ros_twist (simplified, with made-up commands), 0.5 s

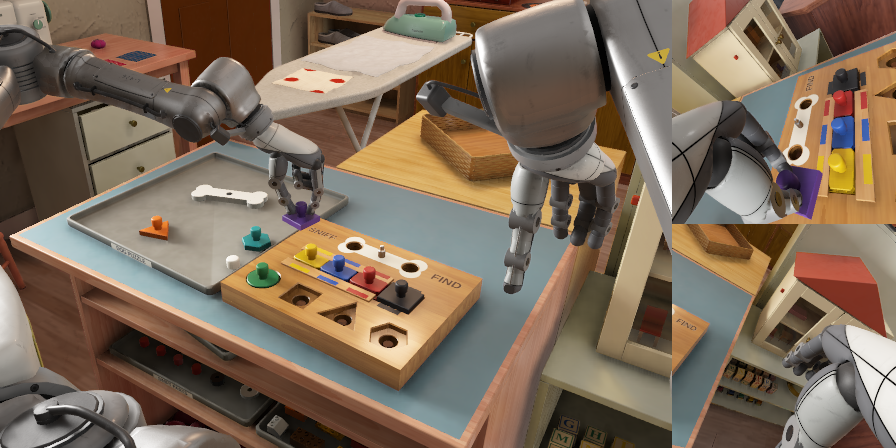R 528 -321 292, 0 0 -100, 100 0 0, 104, tips 9 -10 133, 25 112 135, 7 113 135, -11 113 131. L 629 148 120, 4 -3 -100, -69 72 -5, 6, tips 16 -34 134, 17 -66 136, 7 -48 70, -11 -45 63. Camera 33 -536 611, 61 61 -50, 71 -70 1

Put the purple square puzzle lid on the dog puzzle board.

right_twist: {linear: {x: 0.000, y: 0.000, z: 0.000}, angular: {x: 0.00, y: 0.00, z: 0.00}}
right_gripper: {position: 0.104}
right_thumb: {thumb_x: 0.000, thumb_y: 0.000, thumb_z: 0.000}
right_index: {index_x: 0.000, index_y: 0.000, index_z: 0.000}
right_middle: {middle_x: 0.000, middle_y: 0.000, middle_z: 0.000}
right_ring: {ring_x: 0.000, ring_y: 0.000, ring_z: 0.000}
left_twist: {linear: {x: -0.147, y: -0.164, z: -0.013}, angular: {x: 0.00, y: 0.00, z: 0.18}}
left_gripper: {position: 0.000}
left_thumb: {thumb_x: 0.000, thumb_y: 0.000, thumb_z: 0.000}
left_index: {index_x: 0.000, index_y: 0.000, index_z: 0.000}
left_middle: {middle_x: 0.000, middle_y: 0.000, middle_z: 0.000}
left_ring: {ring_x: 0.000, ring_y: 0.000, ring_z: 0.000}
